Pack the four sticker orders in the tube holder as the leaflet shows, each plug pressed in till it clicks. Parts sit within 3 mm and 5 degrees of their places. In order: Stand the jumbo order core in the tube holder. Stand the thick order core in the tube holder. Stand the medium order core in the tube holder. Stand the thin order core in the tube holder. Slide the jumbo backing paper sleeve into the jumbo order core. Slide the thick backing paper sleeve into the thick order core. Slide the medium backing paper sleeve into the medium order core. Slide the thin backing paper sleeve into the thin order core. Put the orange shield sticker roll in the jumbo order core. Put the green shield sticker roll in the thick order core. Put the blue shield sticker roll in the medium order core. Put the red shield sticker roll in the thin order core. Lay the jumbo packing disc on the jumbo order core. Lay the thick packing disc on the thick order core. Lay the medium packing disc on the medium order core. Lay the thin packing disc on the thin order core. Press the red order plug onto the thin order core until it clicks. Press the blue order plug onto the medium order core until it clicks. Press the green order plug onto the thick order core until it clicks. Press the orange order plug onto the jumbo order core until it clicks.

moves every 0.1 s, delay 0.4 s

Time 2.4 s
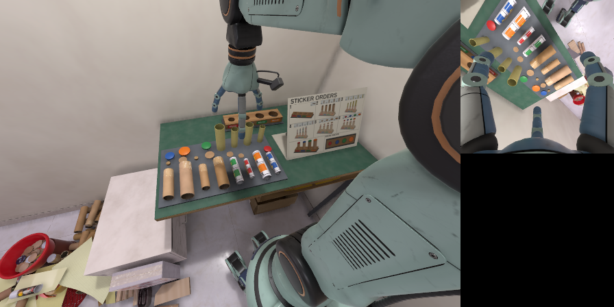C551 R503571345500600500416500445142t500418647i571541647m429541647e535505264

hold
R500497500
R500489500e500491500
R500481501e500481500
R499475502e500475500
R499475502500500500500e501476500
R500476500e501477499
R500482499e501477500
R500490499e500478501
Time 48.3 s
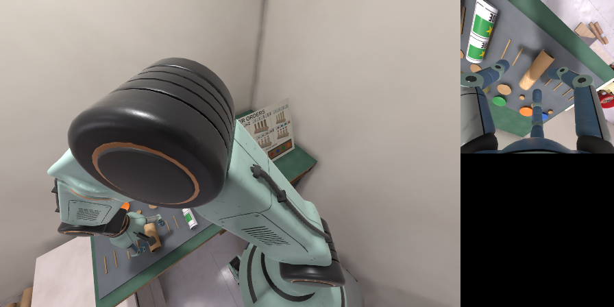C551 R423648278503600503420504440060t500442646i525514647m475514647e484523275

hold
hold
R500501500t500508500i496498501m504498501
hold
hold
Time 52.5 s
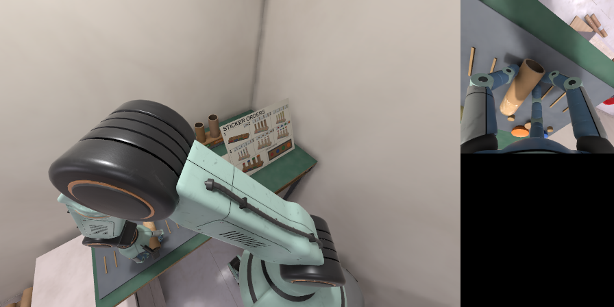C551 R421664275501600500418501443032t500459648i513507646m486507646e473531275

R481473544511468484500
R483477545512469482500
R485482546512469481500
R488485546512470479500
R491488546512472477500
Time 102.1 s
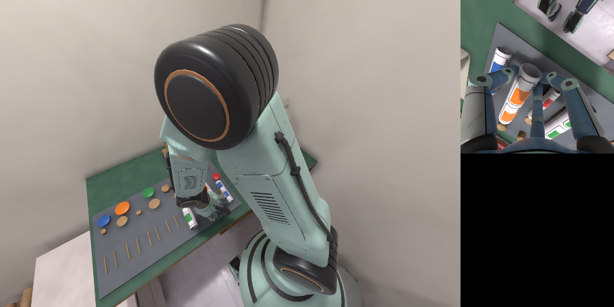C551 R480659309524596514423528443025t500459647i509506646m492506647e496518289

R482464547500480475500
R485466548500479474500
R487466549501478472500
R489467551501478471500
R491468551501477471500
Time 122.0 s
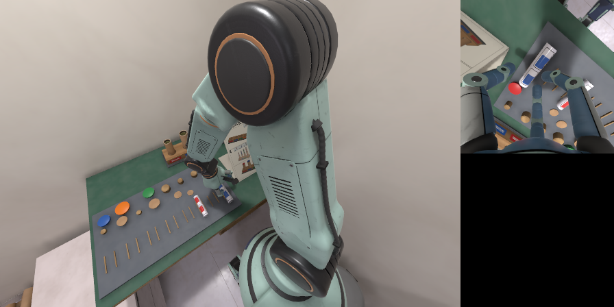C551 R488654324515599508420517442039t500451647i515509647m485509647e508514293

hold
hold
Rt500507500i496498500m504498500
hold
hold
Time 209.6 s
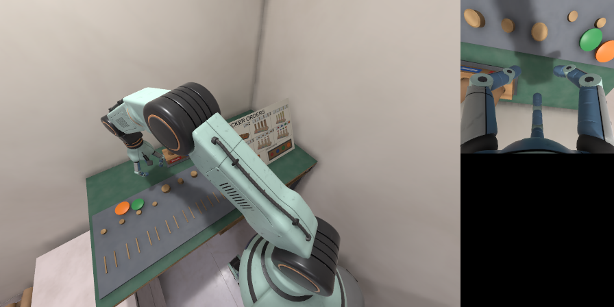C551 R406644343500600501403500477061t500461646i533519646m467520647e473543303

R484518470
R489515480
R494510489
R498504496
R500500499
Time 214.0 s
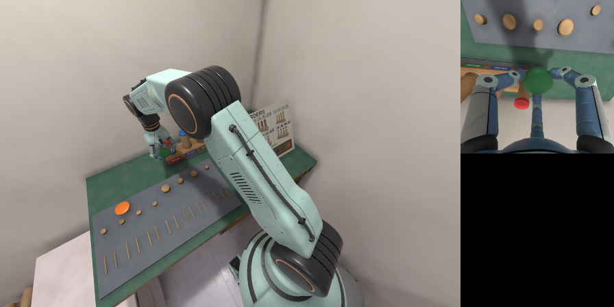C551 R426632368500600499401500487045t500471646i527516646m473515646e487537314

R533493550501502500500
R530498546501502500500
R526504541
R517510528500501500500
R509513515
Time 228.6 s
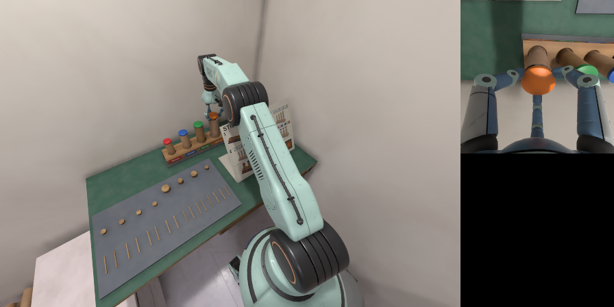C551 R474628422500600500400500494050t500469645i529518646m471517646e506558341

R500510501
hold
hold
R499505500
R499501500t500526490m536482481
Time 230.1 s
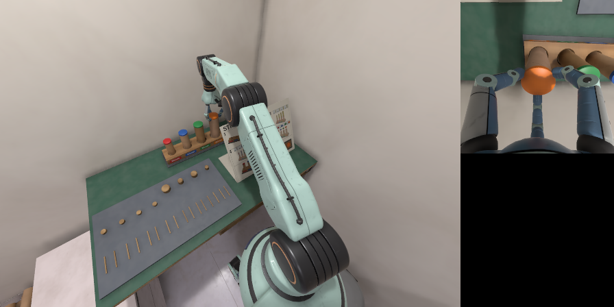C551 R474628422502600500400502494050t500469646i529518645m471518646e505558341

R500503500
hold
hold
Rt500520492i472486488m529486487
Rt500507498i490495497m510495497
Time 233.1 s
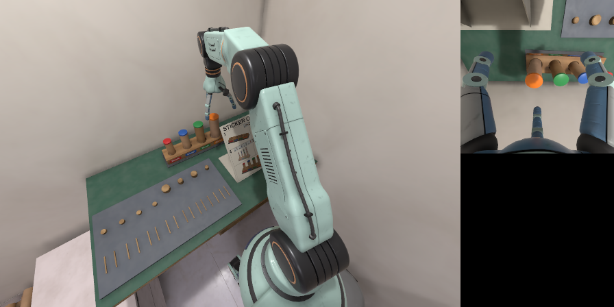C551 R481605406502600500400502494142t500418647i571541646m429541647e511533325

hold
hold
hold
hold
hold
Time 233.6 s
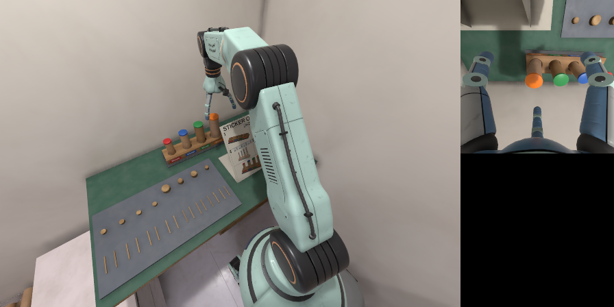C551 R481605406502600500400502494142t500418647i571541646m429541647e511533325

hold
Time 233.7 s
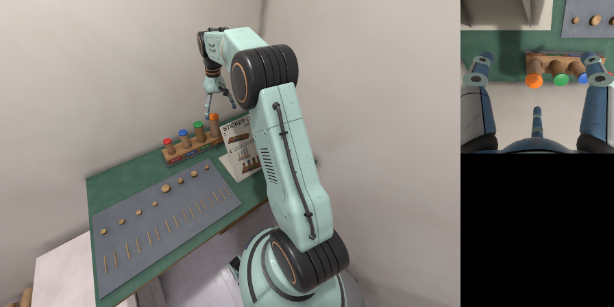C551 R481605406502600500400502494142t500418647i571541646m429541647e511533325

hold
hold
hold
hold
hold
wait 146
done
